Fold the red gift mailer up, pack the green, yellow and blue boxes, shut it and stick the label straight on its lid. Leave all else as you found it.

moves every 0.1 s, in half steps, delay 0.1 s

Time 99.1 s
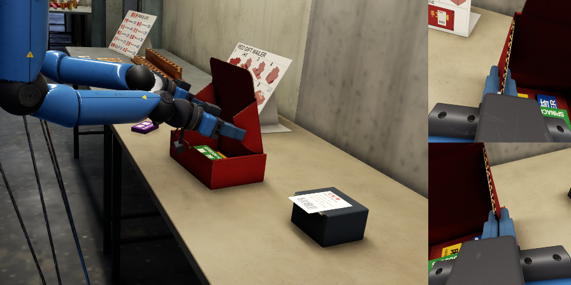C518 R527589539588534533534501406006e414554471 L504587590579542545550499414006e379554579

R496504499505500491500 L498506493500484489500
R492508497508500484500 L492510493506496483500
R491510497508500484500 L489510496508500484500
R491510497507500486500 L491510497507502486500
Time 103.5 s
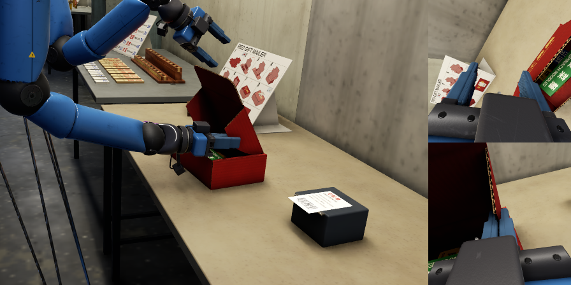C518 R524594538593508536536505407006e414554471 L511543566573560532459577451067e405551570

L518510479524512515500
L508504490512506507500
hold
hold
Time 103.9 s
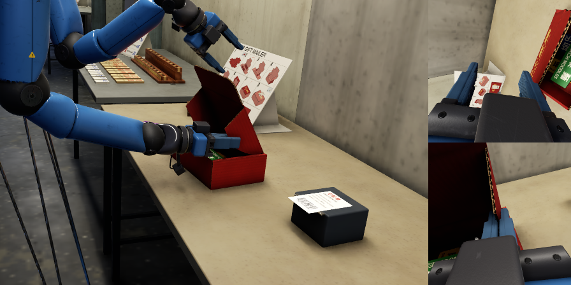C518 R524594538593508536536505407006e414554471 L516545561569563536444578471067e412549567

hold
hold
hold
L499502502
hold
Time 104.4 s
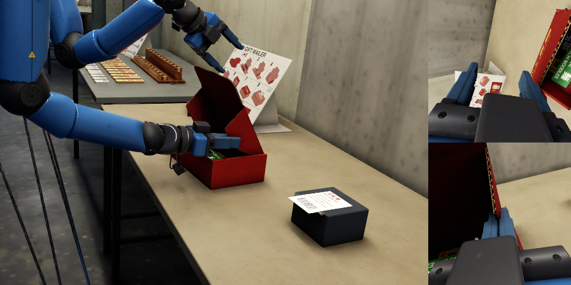C518 R524594538593508536536505407006e414554471 L516545561569563536445578471067e412549567

hold
L489508494
L475518487
L466528481499500502500
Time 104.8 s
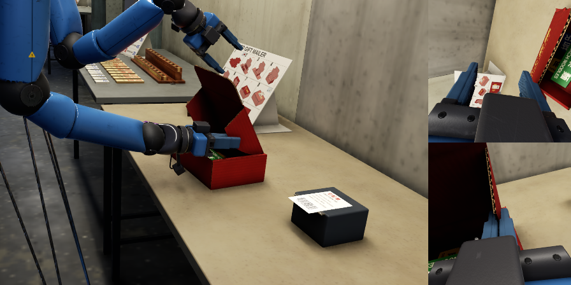C518 R524594538593508536536505407006e414554471 L515546561569563536445578471067e411549567

L463538480496500505500
L466546483495500509500
L473550486493500512500
L484560492491500518500
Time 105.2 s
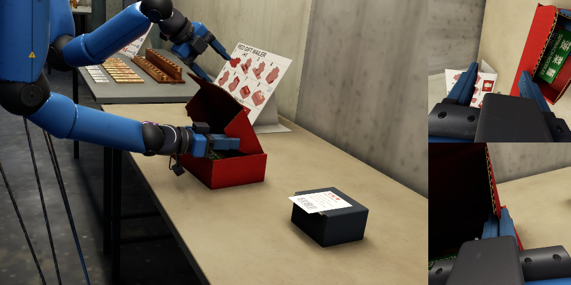C518 R524594538593508536536505407006e414554471 L508553557567565535443576469067e404551568

L496564499489500524500
L507564505489500526500
L516560508487500525500
L521552512489500519500
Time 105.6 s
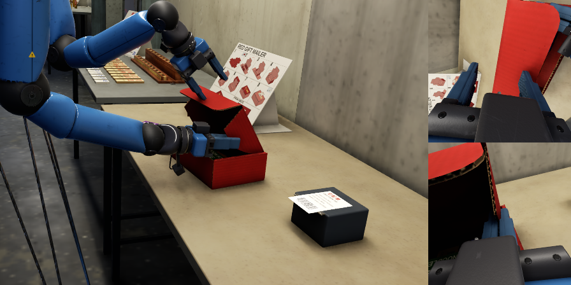C518 R524594538593508536536504407006e414554472 L507566557556577530432564464067e406551569

L523542513493500514479
L518540509
L514540507499500502461
L516536510
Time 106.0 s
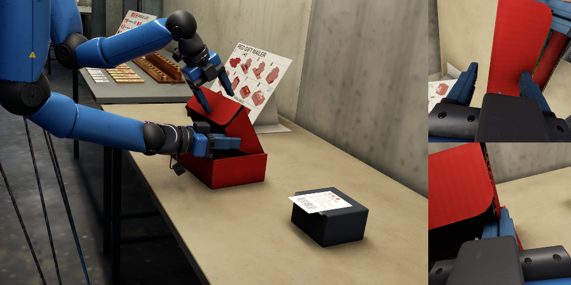C518 R524594538593509536536505407006e414554472 L511575559547585525425553461067e411549569

L524530515500500500461
L529532519
L533536521499496497460
L533536521
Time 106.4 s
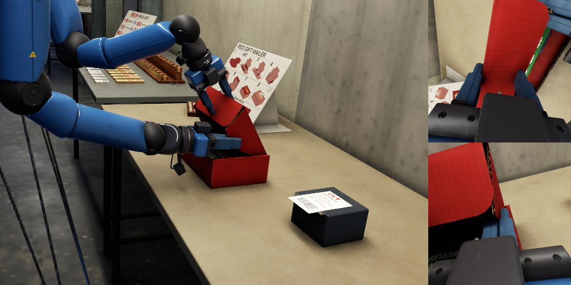C518 R525594538593509535535505406006e416554473 L513577560547585524423552463052e413548569

R490496498501498498524 L529536521
R486496497 L525534520
L523534519499490496500
hold
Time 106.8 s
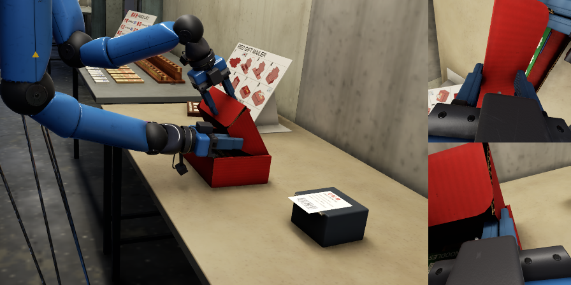C518 R526594539594509534534505406006e416554473 L515577560546586523422552464052e414548569

hold
L515518512501494496467
L505514504501496498500
hold
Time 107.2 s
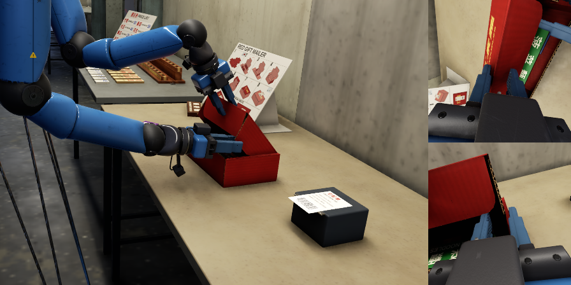C518 R525595538593510535535504406030e415554472 L518579562547585524424553462027e415548569

R491488501
R467486490
R443494475
R439492474
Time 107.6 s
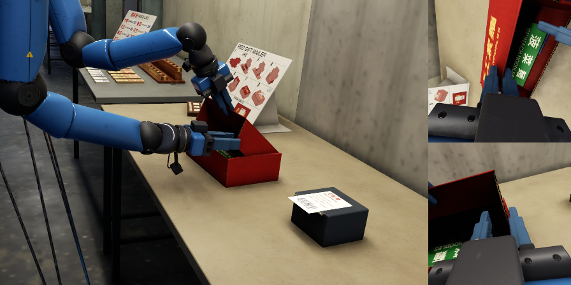C518 R521594537593509535535505406031e412553469 L518581562547584525425554461010e415548569

R446490474 L499504502497498501497
R469488469
R494486464 L499504502500500500500
R512482462 L501506503501500498500
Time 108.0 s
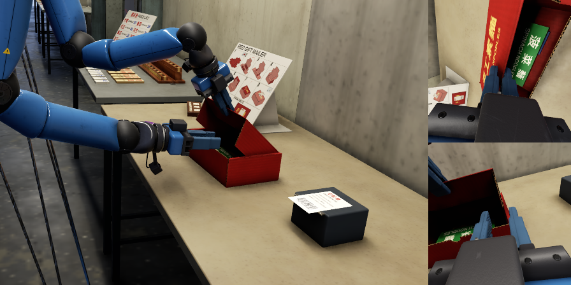C518 R510591530593508536535505407031e403551460 L518581562547584525425554461008e415548569

R521478459 L501508503502498494500
R525476456 L503510503503498492500
R526484452507504505500 L503512503506500489500
R532500446527518514500 L503520503512500479500
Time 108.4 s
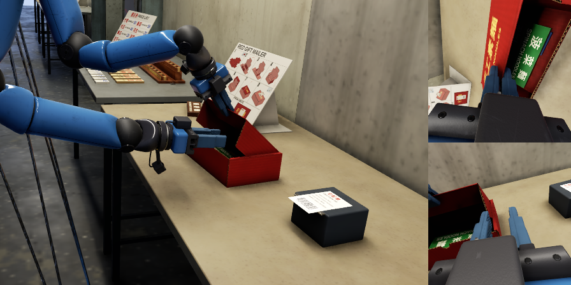C518 R513586521593508536535505407031e396549462 L518582562551581527428558462008e413549569

R536510441546530521500 L501528503515500469500
R536514443549532522500 L501532503516500468500
R532514446549532522500 L501532503519500466500
R530514447547534522500 L499534502519500464500
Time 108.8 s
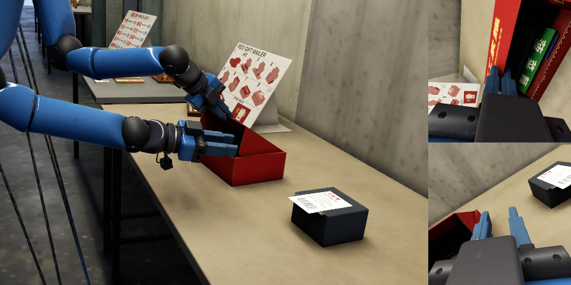C518 R521587508597513522516535408031e396550466 L518586563567566535442575469006e404551570

R530514447546534521500 L498536499519500464505
R524512458538528518500 L497528497515500471500
R512508479
hold
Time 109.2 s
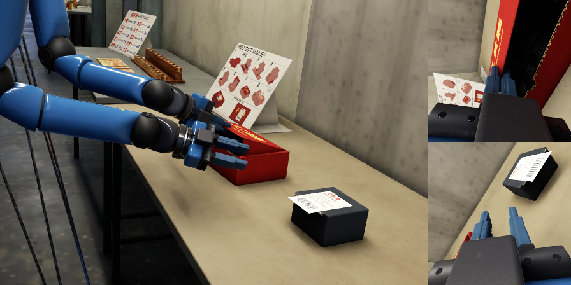C518 R527590497597523504488565425031e399551469 L518593563580541543464591480006e400552571

L502500501500500500497
hold
hold
R507502488511508504500 L500504500494500511504
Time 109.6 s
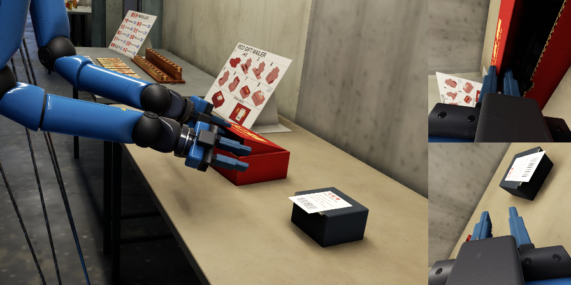C518 R527590497597524504486566426031e399551469 L518593562581540543465592481011e400552570

R515506476522518510500 L500506500490500522510
R521508465531524515500 L500506500487500525500
R524510458538528518500 L498508499487500525515
R524510458539530521500 L498506499487500525500
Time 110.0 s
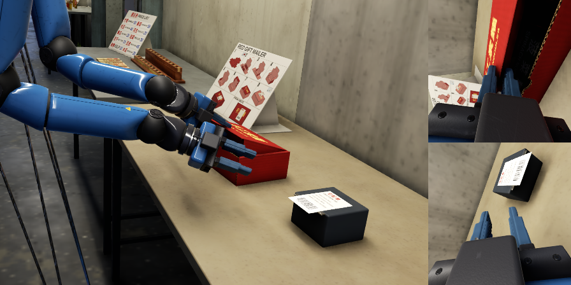C518 R530592492595531496474575439031e401552471 L517594562575553540454585475020e401552571

R523510461535526521500 L496506499487500525505
R517508470530520517500 L495506496487500525500
R513506477523516513500 L495506496487500525505
R507502488512510507500 L493506495487500525500
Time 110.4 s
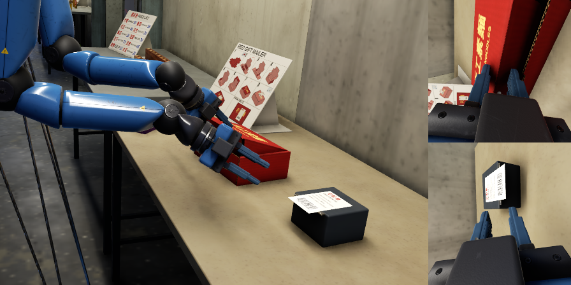C518 R535594484588546489453582467031e406553474 L517595562564569534439572467030e404551570

R501500496 L493504495486500527510
L491508495485500531500
L489514494482500532500
L487522495482500532500
